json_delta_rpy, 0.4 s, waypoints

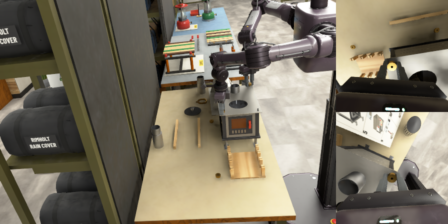R 331 -242 233, 0 0 -100, -87 -50 0, 25. L 511 58 233, 0 0 -100, -26 -97 0, 25. Base. Camera 567 1515 1061, 14 -87 -48, -99 -8 -14

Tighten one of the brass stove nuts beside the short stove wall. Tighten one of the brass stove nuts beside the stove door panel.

{"right": {"position": {"x": -0.3, "y": -0.3, "z": 0.3}, "rotation": {"roll": 0.0, "pitch": 0.1, "yaw": -25.1}, "grip": 0.00}, "left": {"position": {"x": -0.1, "y": -0.5, "z": -0.7}, "rotation": {"roll": 0.0, "pitch": 0.1, "yaw": -25.1}, "grip": 0.00}, "base": {"forward": -0.2, "left": -0.1, "turn_left": 0.0}}
